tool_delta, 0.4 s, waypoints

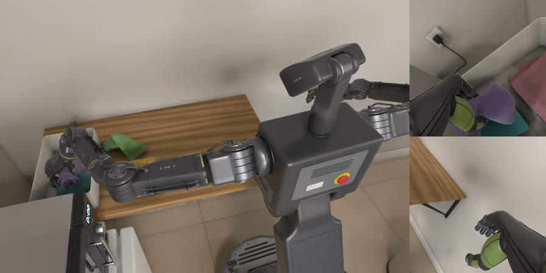R 467 860 1047, -16 97 20, -61 -26 75, 53, tips 15 13 125, 21 80 125, 4 80 125, -12 81 121, -27 83 110. L -556 877 681, 0 100 0, 96 0 26, 16, tips 14 -17 124, 23 -48 125, 3 -48 126, -13 -48 122, -27 -76 109. Base. Camera 1863, -2 71 71, 100 3 0

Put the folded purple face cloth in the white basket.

R500500500500500500499t500500500i500500500m500500500l500500500 L501500500500500500507t501500502i500481504m499478504r498480505l500492500 B500500500
